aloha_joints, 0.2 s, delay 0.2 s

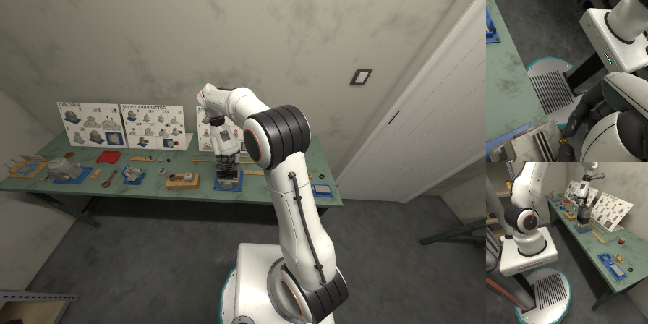R joints -30 33 78 -39 114 139, 546 258 1042, 18 13 -98, -82 -54 -22, 2, tips 23 49 154, 26 82 156, 9 64 90, -14 61 80, -31 59 73. Torso joints 571. Base. Head 3 49. Camera 20 162 1634, 65 3 -76, 5 -100 0
[-0.529, 0.570, 1.368, -0.673, 1.995, 2.428, 0.02, 0.023, 0.049, 0.154, 0.026, 0.082, 0.156, 0.009, 0.064, 0.090, -0.014, 0.061, 0.080, -0.031, 0.059, 0.073, 0.571, 0.000, 0.000, 0.000, 0.053, 0.862]

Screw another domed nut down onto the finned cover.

[-0.676, 0.542, 1.462, -1.049, 1.937, 1.828, 0.04, 0.024, 0.048, 0.154, 0.025, 0.086, 0.157, 0.009, 0.063, 0.100, -0.014, 0.058, 0.089, -0.031, 0.057, 0.081, 0.571, 0.000, 0.000, 0.000, 0.053, 0.862]
